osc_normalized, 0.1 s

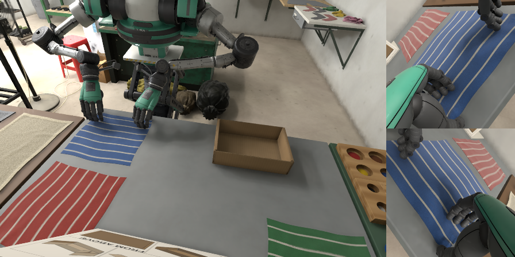R 432 -91 815, 1 -1 -100, 92 38 0, 47, tips 15 16 124, 21 77 125, 4 78 125, -13 78 121, -28 81 109. L 429 99 815, 1 -1 -100, -93 37 -2, 47, tips 15 -16 124, 21 -78 126, 4 -78 125, -13 -79 121, -28 -81 109. Base. Camera 1071 385 1357, -76 -10 -65, -17 98 5

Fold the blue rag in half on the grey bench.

[0.000, 0.000, 0.000, 0.000, 0.000, 0.000, 0.05, -0.001, 0.015, 0.000, -0.003, -0.017, -0.001, 0.002, -0.017, 0.003, 0.000, -0.016, 0.000, 0.000, -0.016, 0.000, 0.000, 0.000, 0.000, 0.000, 0.000, 0.000, 0.05, 0.000, -0.012, 0.000, -0.001, 0.021, -0.004, 0.000, 0.013, 0.000, 0.001, 0.017, 0.001, -0.004, 0.017, 0.003, 0.000, 0.000, 0.000]
